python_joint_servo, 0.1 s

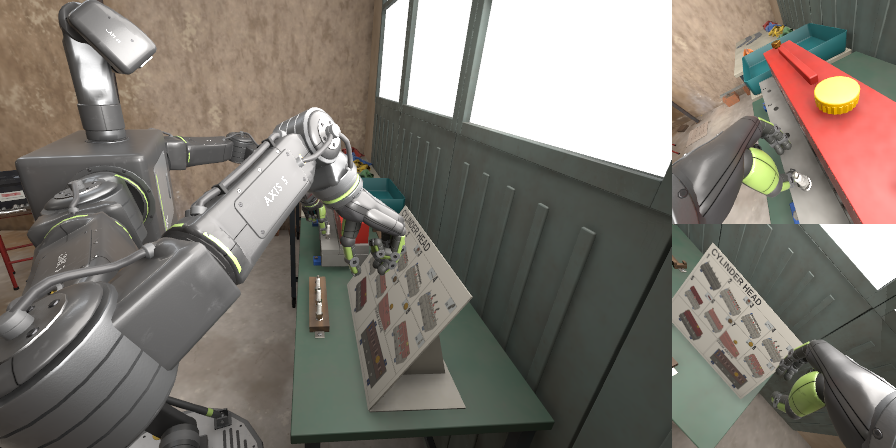R joints 103 81 -77 125 81 -84 44, 412 -327 1136, -1 0 -100, 100 1 -1, 25, tips 15 27 124, 24 67 126, 6 67 125, -10 40 66, -21 39 60. L joints 84 44 -101 101 48 -94 143, 535 270 922, 25 -8 -96, -26 -97 1, 31, tips 12 -23 124, 24 -70 125, 7 -69 126, -10 -40 66, -21 -39 60. Torso joints 449. Base. Camera 204 -731 1403, 32 86 -40, 94 -34 3
right.servo_j([1.799, 1.407, -1.343, 2.177, 1.415, -1.460, 0.765])
right.gripper.move(0.025)
right.move_thumb(0.015, 0.027, 0.124)
right.move_index(0.024, 0.067, 0.126)
right.move_middle(0.006, 0.067, 0.125)
right.move_ring(-0.010, 0.040, 0.066)
right.move_little(-0.021, 0.039, 0.060)
left.servo_j([1.466, 0.760, -1.754, 1.771, 0.830, -1.648, 2.488])
left.gripper.move(0.031)
left.move_thumb(0.012, -0.023, 0.124)
left.move_index(0.024, -0.070, 0.125)
left.move_middle(0.007, -0.069, 0.126)
left.move_ring(-0.010, -0.040, 0.066)
left.move_little(-0.021, -0.039, 0.060)
torso.move(0.449)
base.move(0.000, 0.000, 0.000)

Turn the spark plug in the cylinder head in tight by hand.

right.servo_j([1.799, 1.410, -1.342, 2.178, 1.416, -1.459, 0.763])
left.servo_j([1.454, 0.751, -1.746, 1.824, 0.825, -1.693, 2.535])
left.gripper.move(0.026)
left.move_thumb(0.016, -0.028, 0.124)
left.move_middle(0.006, -0.070, 0.125)
left.move_little(-0.021, -0.039, 0.059)
